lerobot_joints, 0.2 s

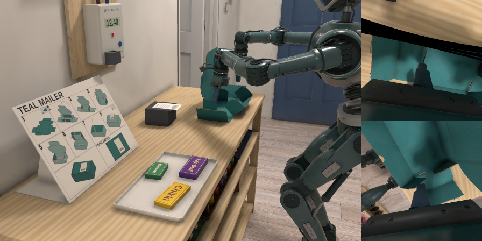R joints 86 33 -85 96 86 -91 -14, 482 -118 127, 4 4 -100, 97 -24 3, 0. L joints 76 27 -78 85 70 -88 55, 543 114 79, 17 -2 -99, -1 -100 2, 0. Torso joints 337. Base. Camera 150 1693 556, 32 -89 -34, -94 -34 0
{"right_j1.pos": 86.0, "right_j2.pos": 33.1, "right_j3.pos": -84.6, "right_j4.pos": 95.8, "right_j5.pos": 86.3, "right_j6.pos": -90.8, "right_j7.pos": -13.9, "right_grip.pos": 0, "left_j1.pos": 76.0, "left_j2.pos": 27.4, "left_j3.pos": -78.4, "left_j4.pos": 85.0, "left_j5.pos": 70.0, "left_j6.pos": -87.7, "left_j7.pos": 55.3, "left_grip.pos": 0, "t1.pos": 337.4, "forward.pos": 0.0, "left.pos": 0.0, "turn_left.pos": 0.0}

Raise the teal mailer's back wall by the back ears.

{"right_j1.pos": 87.3, "right_j2.pos": 32.1, "right_j3.pos": -86.1, "right_j4.pos": 95.3, "right_j5.pos": 88.2, "right_j6.pos": -92.7, "right_j7.pos": -26.0, "right_grip.pos": 0, "left_j1.pos": 75.0, "left_j2.pos": 26.9, "left_j3.pos": -79.1, "left_j4.pos": 83.4, "left_j5.pos": 70.1, "left_j6.pos": -87.2, "left_j7.pos": 54.6, "left_grip.pos": 0, "t1.pos": 337.1, "forward.pos": 0.0, "left.pos": 0.0, "turn_left.pos": 0.0}
